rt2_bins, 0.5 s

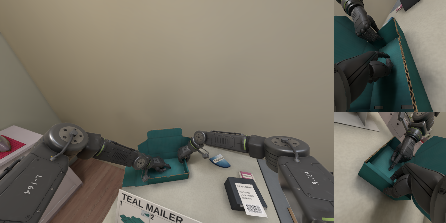R 511 -140 840, 1 -6 -100, -1 100 -6, 2, tips 12 27 105, 15 43 101, 5 40 53, -8 35 49, -18 34 44. L 491 -3 802, 2 -6 -100, -37 93 -6, 0, tips 28 -66 79, 25 -98 99, 5 -34 54, -8 -32 49, -19 -32 46. Base. Camera 142 -7 1449, 83 -8 -55, -10 -100 0

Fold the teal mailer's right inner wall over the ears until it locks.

0 128 127 129 128 128 128 254 129 130 126 127 129 130 128 128 127 128 129 127 128 129 127 128 128 128 128 128 128 255 128 128 128 127 135 130 128 128 128 128 128 128 128 128 128 128 128 128
